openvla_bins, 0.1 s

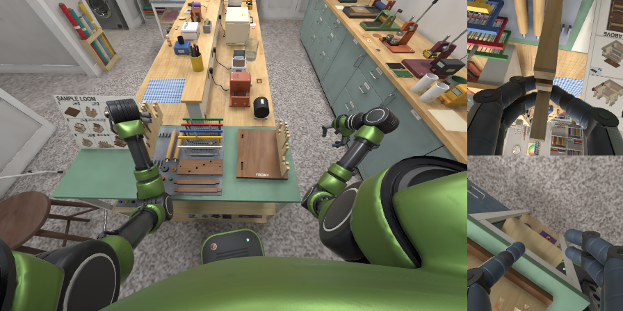R 470 -80 756, 9 38 92, 64 69 -35, 46, tips 0 -32 146, 12 31 147, -12 31 147. L -409 -168 719, 4 -14 99, -100 3 5, 5, tips 0 11 145, 12 -11 146, -12 -12 147. Base. Camera 779, 0 -52 -85

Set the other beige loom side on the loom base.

128 128 128 128 128 128 94 128 128 128 128 128 128 128 128 128 150 121 124 129 129 129 0 128 128 128 128 128 128 128 128 128 128 128 128
